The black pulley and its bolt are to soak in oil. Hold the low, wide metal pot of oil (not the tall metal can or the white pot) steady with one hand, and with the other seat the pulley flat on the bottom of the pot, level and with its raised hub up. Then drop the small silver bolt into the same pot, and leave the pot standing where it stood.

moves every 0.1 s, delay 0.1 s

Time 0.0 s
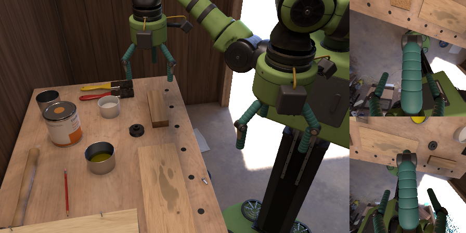C539 R484597411500600500418500557102e497557478 L539588343500600500418500558102e606545334

hold
R494506500500503500500
R485516499500509500500
R474529498500515500500
R466537497500519500500
R462542497500522500500
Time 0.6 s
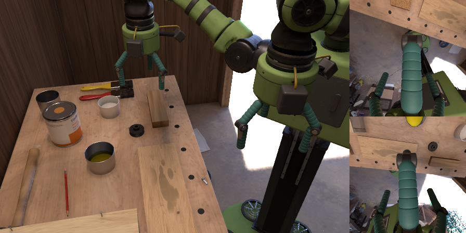C539 R476605411500600500428500569102e494561477 L539588343500600500418500558102e606545334

R461543497500523500500
R462543497500523500500
R462542497500522501500
R461544497500522501500
R459547497500522501500
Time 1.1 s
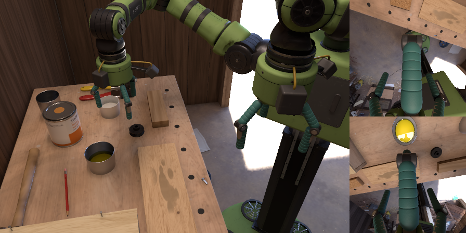C539 R459625409501600500457500590102e488566472 L539588343500600500418500558102e606545334

R460550497500522501500
R463550497499522501500
R470548498499522501500
R476546498499522501500
R484540499500521501500
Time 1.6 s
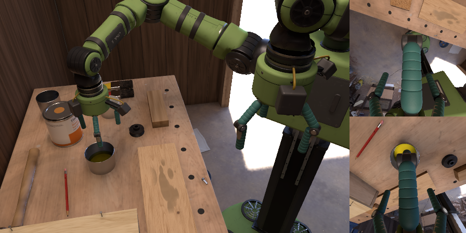C539 R443647408501600500491500600102e482572464 L538588343500600500418500558102e606545334

R491533499500518501500
R496522499499513501500
hold
R500503499
hold
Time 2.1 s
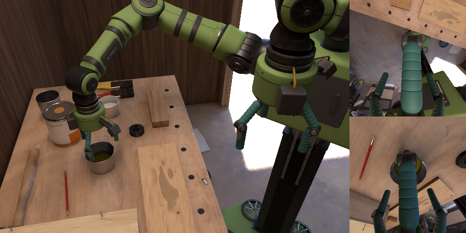C539 R441657408500600500509500600102e480574460 L538588343500600500418500558102e606545334

hold
R500501500
R500509500
R500517501
R500523501
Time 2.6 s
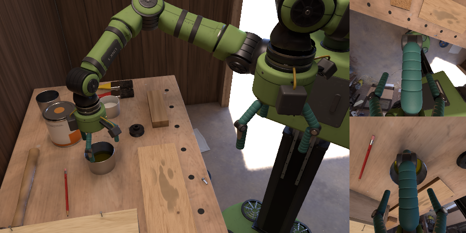C539 R441660408500600500509500600102e479575460 L539588343500600500418500558102e606545334

R499523501
R499522500
R500519500
R500512500
hold
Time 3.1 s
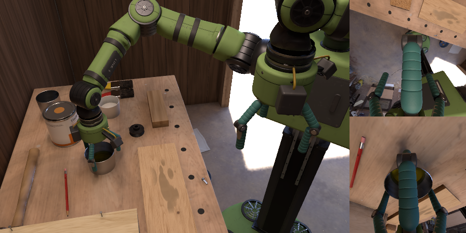C539 R441669408500600500509500600102e478578457 L538588343500600500418500558102e606545334

hold
hold
R500500500500500500474
hold
hold
hold
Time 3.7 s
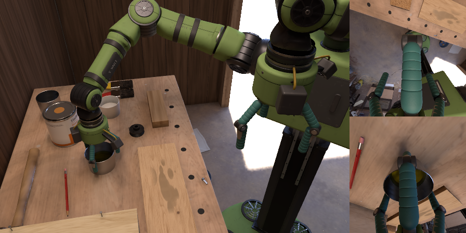C539 R441669408500600500509500600087e478578457 L539588343500600500418500558102e606545334

hold
hold
hold
hold
R502494496
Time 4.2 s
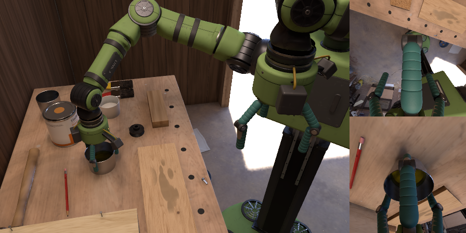C539 R441669408500600499509501600087e478578458 L539588343500600500418500558102e606545334

R505489491
R510489482
R516494475
R519498470
R519499469
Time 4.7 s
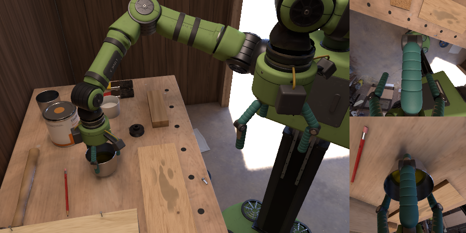C539 R445666402500600500509500600087e478574452 L539588343500600500418500558102e606545334

R518499469
R519499469
R519499469
R519499469
R518499470
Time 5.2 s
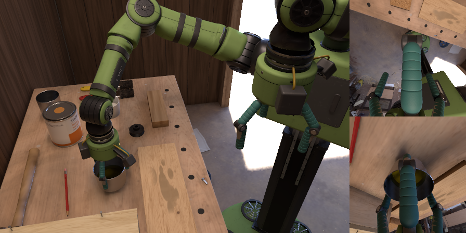C539 R453666387500600500509500600087e478571440 L538588343500600500418500558102e606545334

R518500471
R514502478
R510504484
R505507492
R502508496
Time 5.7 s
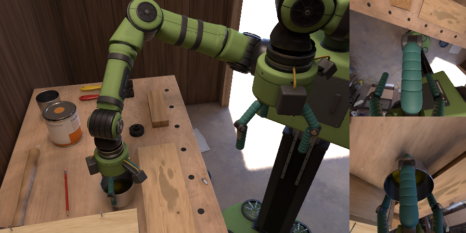C539 R460667377500600500509500600087e479571431 L539588343500600500418500558102e606545334

hold
hold
R500500500
hold
hold
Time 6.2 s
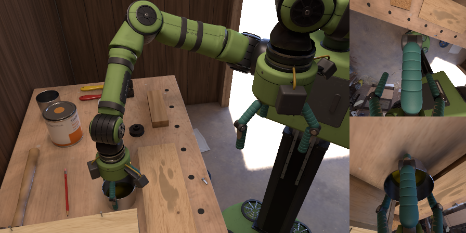C539 R460669376500600500509500600087e478571431 L539588343500600500418500558102e606545334

R500500500500500500515
hold
hold
hold
hold
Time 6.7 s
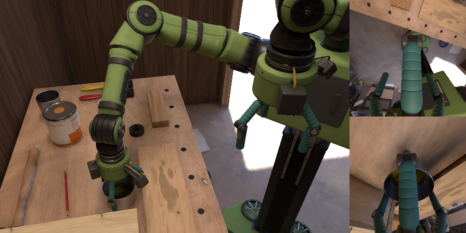C539 R460669376500600500509500600102e478571431 L539588343500600500418500558102e606545334

hold
R500487500 L492509505503497503460
R500472501 L483519511507495505460
R500456506 L473531517511492508460
R501453515501501500500 L467536520513490510460
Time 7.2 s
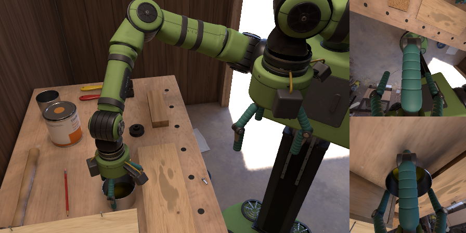C539 R460663376500600499509501600102e480568434 L535592345496600505416494554075e605548332

R501463532 L464539522514489512471
R502478547501502500460 L463540523514489512500e491520488
R503492558500502500460 L463540523514489513500
R503498561500502500460 L462540523514489513500
R504501561501502499460e511512561 L463539523514489512500
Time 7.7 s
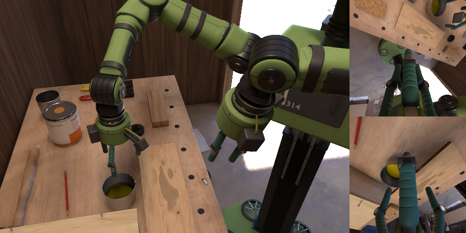C539 R461650394499600499511501599072e483565458 L518610355476594524412469535036e600558326

R504501559501502499479e517506553 L464538521514489512500
R504501558e523497546 L464538521514489512500
R505501560501502500500e529489540 L464539521514489513500
R505501561e532483534 L464539521514488513500
R504502562502502500500e534479528 L463540522515488512500
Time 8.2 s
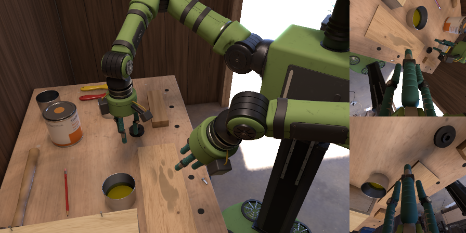C539 R463650421500600499514501599042e494564480 L502628365455581537415448511036e593571323

R503507560501502499500e531482522 L462541522514489512500
R503514556501502499500e526488518 L461542522514489512500
R503520542501502499500 L461540522513489512500
R501523525501502500500 L463537520514489512500
R500517510 L469530517512490511500
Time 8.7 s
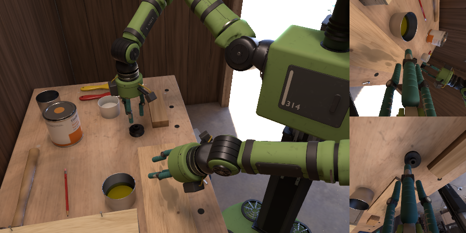C539 R464655444500600499517501599042e503559487 L485646375435562543426434484036e582588327

R500509503 L477523511510492509500
L486512506506495506500
hold
hold
hold
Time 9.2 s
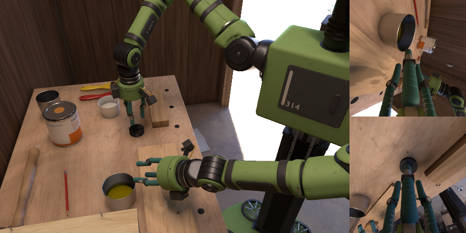C539 R464659446500600500517500598042e503560487 L477654380425550544435430469036e578596330

hold
R500509501 L491510505
R501517501 L483518510
R501524502 L477524515
R499523502 L476521514
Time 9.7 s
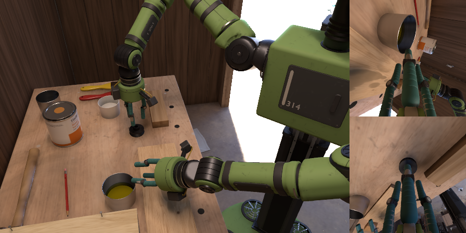C539 R465662446500600500517500598042e501562486 L473657382425550544435430469036e575604334

R500521501 L479517512
R500516500 L483513510
R501510500 L490507506
L495504503
hold
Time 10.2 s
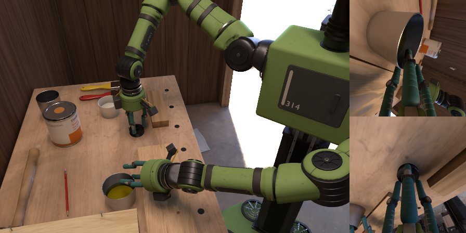C539 R464670447500600500518500598042e497565486 L465664386425550544435430470036e572614342

hold
hold
R500499500500500500460 L500499500500500500464
R500500500500500500460
R500500500500500500460 L500500500
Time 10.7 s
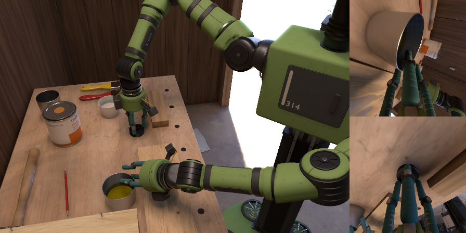C539 R465670447500600500518500598031e498565486 L465664386425550544435430470012e571614343

R500500500500500500469
hold
hold
hold
hold
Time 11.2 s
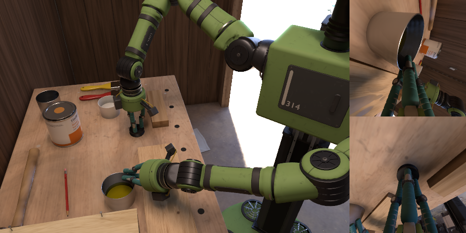C539 R465670447500600500518500598023e498565486 L465664386425550544436430470009e571614343

R500487500500503500500
R500472499500507500500
R499455497500511500500
R499448493500514500500
R498452478500516500500
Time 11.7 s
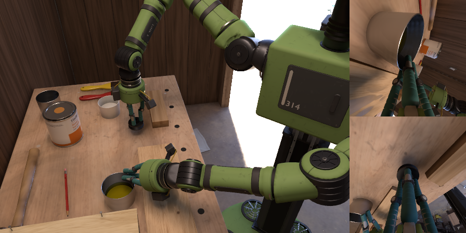C539 R464657446500600500529500596023e504559487 L465664386425550544436430470009e572614343

R497464462500518500500
R496481448500517499500
R494494441500516500500e469506470
R494501439500515500500e466509465
R494502438499515500500e468509460
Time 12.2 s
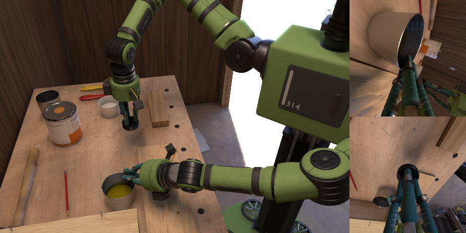C539 R463647424500600501553499585023e495558476 L465664387425550544436430470009e571614343

R495502439499515500500e473506456
R495502439499515501500e478501450
R495502439499514501500e484496444
R494501438499514501500
R494501438499514501500
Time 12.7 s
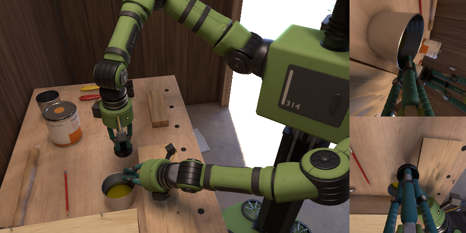C539 R460648397500600501571499570023e485558452 L465664387425550544436430470009e571614343

R495501440499514501500e494504445
R496501451499511500500e494510459
R496501464499508500500e494512474
R497500480e496508487
R498500492499502501500
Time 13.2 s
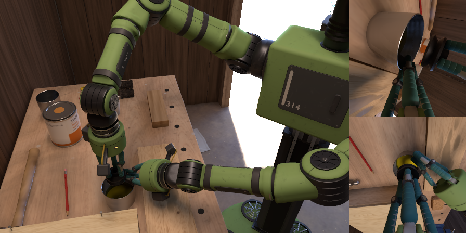C539 R459649376501600501582499558023e482562434 L465664386425550544435430470009e572614343

hold
hold
hold
R500509499
R500519499
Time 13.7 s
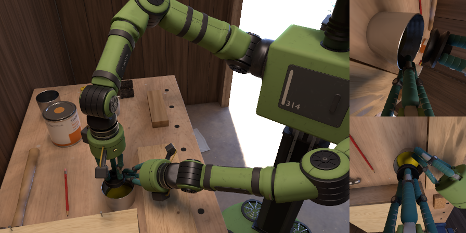C539 R459650376500600500582500557023e482562434 L465664386425550544436430470009e572614343

R500527499
R500528500
R500529500
R500528500
R500524500
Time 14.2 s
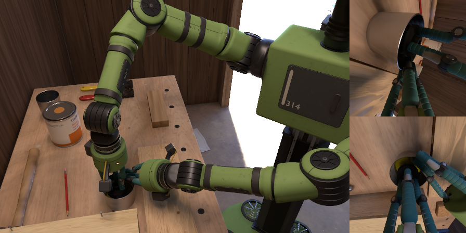C539 R459663376500600500582500557023e480567430 L465664386425550544436430470009e572614343

R500519500
R500514500
R500511500
R500506500
hold
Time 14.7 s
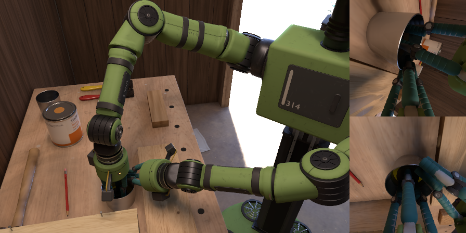C539 R459669375500600500582500557023e479570428 L465664386425550544436430470009e572614343

hold
R500502500500500500510
R500502500500500500507
hold
hold
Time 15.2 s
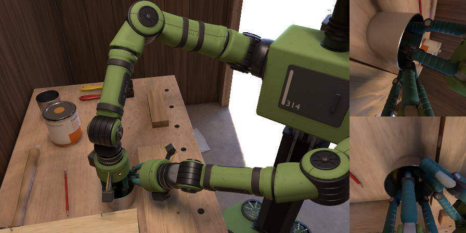C539 R459669375500600500582500557030e479571428 L465664386425550544436430470009e571614343

hold
hold
R499493500
R499485500
R499479500
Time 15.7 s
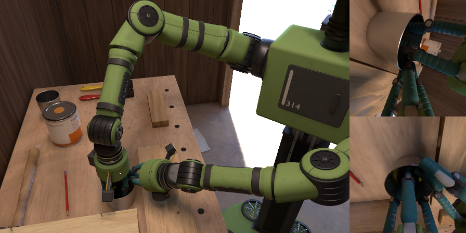C539 R459667375500600500582500557030e480569429 L465664386425550544436430470009e571614343

R500479500
R500479500
R500479500 L500500500500500500517
R500479500
R500479500
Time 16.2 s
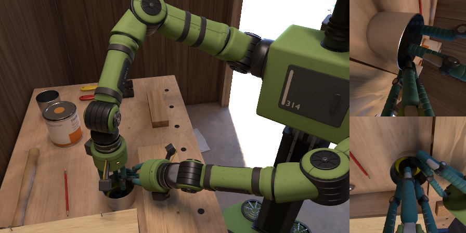C539 R459657376500600500582500557030e481565432 L465664387425550544435430470023e571614343

R500479500
R500479500 L502498499
R500480500 L511492493
R500482500 L523485486500502500500
R500487499 L537479477500504499500
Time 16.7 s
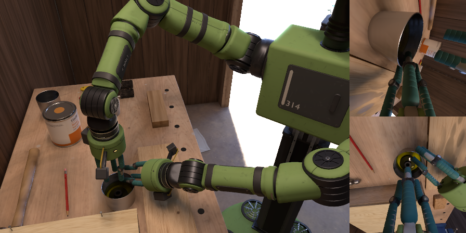C539 R459648376500600500582500557030e483561434 L468662384425550544436430470026e573609338

R503494500500499500496 L546477472499506499500
R514500503501497499500 L552479468498508498500
R527504507501495499500 L553484466498510497500
R543506512502492498500e500499516 L554487466498511496500e550502461
R553507514502490498500e500499518 L554488465498511496500
